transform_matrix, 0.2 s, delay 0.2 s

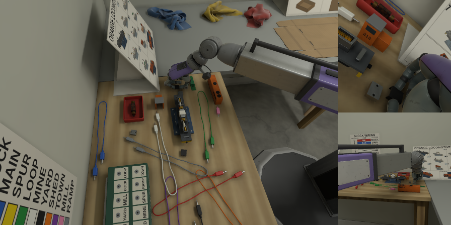R 690 -407 -4, 0 0 -100, 99 -15 0, 2, tips 17 32 104, 19 63 104, 6 36 86, -8 31 78, -18 32 70. Base. Camera 804 128 625, -8 -55 -83, -99 14 0
matrix: 0.147 0.989 0.002 0.690 0.989 -0.147 0.002 -0.407 0.002 0.001 -1.000 -0.004; gripper: 0.002; thumb: 0.017 0.032 0.104; index: 0.019 0.063 0.104; middle: 0.006 0.036 0.086; ring: -0.008 0.031 0.078; little: -0.018 0.032 0.070
base: 0.000 0.000 0.000

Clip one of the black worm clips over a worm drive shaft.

matrix: 0.146 0.989 -0.002 0.690 0.989 -0.146 0.002 -0.407 0.002 -0.002 -1.000 0.011; gripper: 0.000; thumb: 0.019 0.043 0.099; index: 0.020 0.053 0.099; middle: 0.006 0.032 0.079; ring: -0.008 0.030 0.071; little: -0.016 0.030 0.063
